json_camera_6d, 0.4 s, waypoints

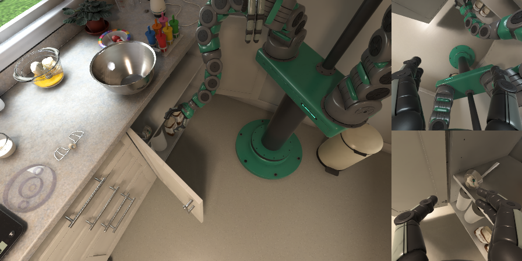R -133 -39 1084, -74 60 29, -52 -79 31, 73, tips 0 -46 146, 12 44 147, -12 44 147. L 154 -320 578, 4 50 87, -3 -87 50, 126, tips 0 75 145, 12 -74 147, -12 -74 147. Camera 1395, -4 -50 -87
{"right": {"position": [-0.133, -0.039, 1.084], "rotation": [-0.413, -0.079, -0.907, -0.525, -0.793, 0.309], "gripper": 0.073, "thumb": [0.000, -0.046, 0.146], "index": [0.012, 0.044, 0.147], "middle": [-0.012, 0.044, 0.147]}, "left": {"position": [0.154, -0.320, 0.578], "rotation": [-0.999, 0.044, 0.016, -0.031, -0.866, 0.499], "gripper": 0.126, "thumb": [0.000, 0.075, 0.145], "index": [0.012, -0.074, 0.147], "middle": [-0.012, -0.074, 0.147]}}

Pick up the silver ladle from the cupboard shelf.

{"right": {"position": [-0.164, -0.047, 1.129], "rotation": [-0.366, -0.326, -0.871, -0.421, -0.777, 0.468], "gripper": 0.073, "thumb": [0.000, -0.046, 0.146], "index": [0.012, 0.045, 0.147], "middle": [-0.012, 0.045, 0.147]}, "left": {"position": [0.154, -0.320, 0.578], "rotation": [-0.999, 0.045, 0.016, -0.031, -0.866, 0.498], "gripper": 0.126, "thumb": [0.000, 0.075, 0.145], "index": [0.012, -0.074, 0.147], "middle": [-0.012, -0.074, 0.147]}}
